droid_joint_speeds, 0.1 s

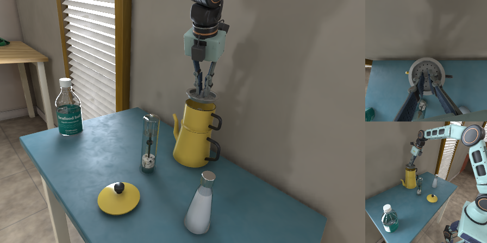R joints 14 30 0 72 9 56 -22, 684 -122 270, 39 4 -92, 9 -100 0, 14. Torso joints 420. Base. Camera 97 -380 468, 79 42 -45, 53 -84 14

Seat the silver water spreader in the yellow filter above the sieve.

[0.01, 0.02, 0.00, 0.07, 0.01, -0.09, -0.02, 1.00, 0.000, 0.000, 0.000, 0.00]
